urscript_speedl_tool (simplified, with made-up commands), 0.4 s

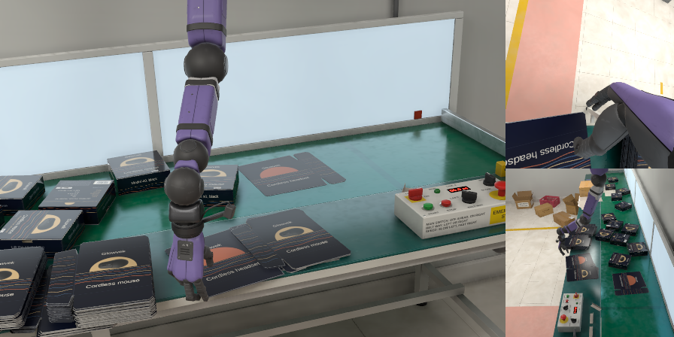R -137 774 1242, 17 80 58, -23 60 -77, 63, tips 15 9 122, 24 87 123, 6 87 123, -9 31 78, -18 32 70. Base. Camera 822, -2 39 92, 100 5 0

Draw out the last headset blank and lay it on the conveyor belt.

speedl(in_tool([0.002, 0.009, 0.052, 0.00, 0.03, 0.04]), a=5)
rq_move(107)
set_thumb([0.000, 0.010, 0.000])
set_index([0.000, -0.012, 0.000])
set_middle([0.000, -0.018, 0.000])
set_ring([0.000, 0.000, 0.000])
set_little([0.000, 0.000, 0.000])
set_base([0.000, 0.000, 0.000])
